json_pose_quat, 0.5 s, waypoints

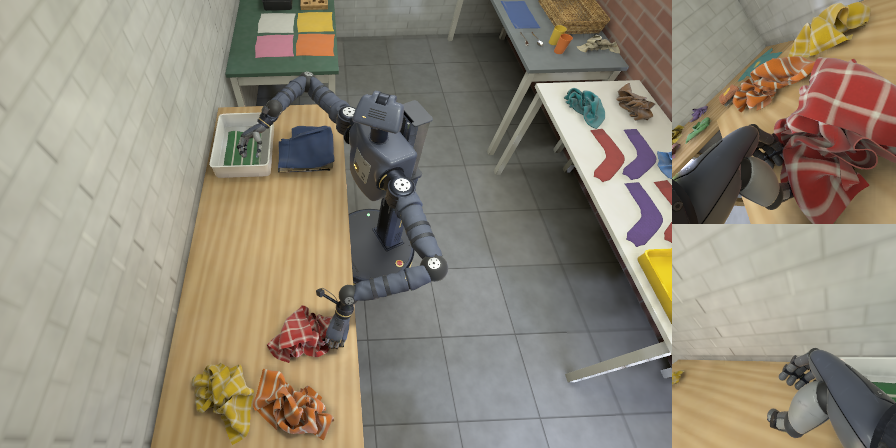R 530 -255 262, 34 71 -62, 90 -43 0, 43, tips 15 18 124, 21 76 126, 4 76 125, -13 76 122, -28 79 109. L 521 539 18, 5 -5 -100, -71 -70 0, 28, tips 15 -25 124, 21 -68 125, 4 -68 125, -12 -69 122, -27 -71 109. Base. Camera 660 885 1423, -23 -48 -85, -90 44 -1
{"right": {"position": [0.530, -0.255, 0.262], "rotation": [0.235, -0.760, -0.480, -0.370], "gripper": 0.043, "thumb": [0.015, 0.018, 0.124], "index": [0.021, 0.076, 0.126], "middle": [0.004, 0.076, 0.125], "ring": [-0.013, 0.076, 0.122], "little": [-0.028, 0.079, 0.109]}, "left": {"position": [0.521, 0.539, 0.018], "rotation": [0.012, 0.922, -0.387, 0.033], "gripper": 0.028, "thumb": [0.015, -0.025, 0.124], "index": [0.021, -0.068, 0.125], "middle": [0.004, -0.068, 0.125], "ring": [-0.012, -0.069, 0.122], "little": [-0.027, -0.071, 0.109]}, "base": [0.000, 0.000, 0.000]}

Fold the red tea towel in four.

{"right": {"position": [0.530, -0.255, 0.261], "gripper": 0.044, "index": [0.021, 0.075, 0.126], "middle": [0.004, 0.075, 0.125], "ring": [-0.013, 0.075, 0.122], "little": [-0.028, 0.078, 0.109]}, "left": {"position": [0.521, 0.539, 0.015], "gripper": 0.016, "thumb": [0.016, -0.038, 0.121], "index": [0.021, -0.062, 0.124], "middle": [0.004, -0.065, 0.124], "ring": [-0.012, -0.063, 0.122], "little": [-0.027, -0.065, 0.109]}}
